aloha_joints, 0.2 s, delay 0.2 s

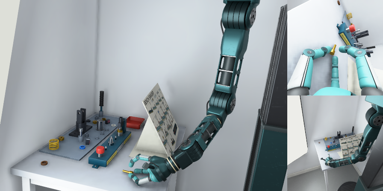R joints -70 -1 66 -61 -34 163, 371 252 25, 90 -19 -39, 2 -88 47, 27, tips 0 -21 152, 18 11 152, -20 11 152. Torso joints 800. Base. Camera 72 1109 563, 30 -92 -25, -94 -33 8
[-1.223, -0.026, 1.155, -1.059, -0.597, 2.850, 0.18, 0.000, -0.021, 0.152, 0.018, 0.011, 0.152, -0.020, 0.011, 0.152, 0.800, 0.000, 0.000, 0.000]

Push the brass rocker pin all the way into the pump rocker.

[-1.223, -0.036, 1.188, -1.031, -0.609, 2.815, 0.19, 0.000, -0.022, 0.152, 0.020, 0.011, 0.152, -0.020, 0.012, 0.152, 0.800, 0.000, 0.000, 0.000]
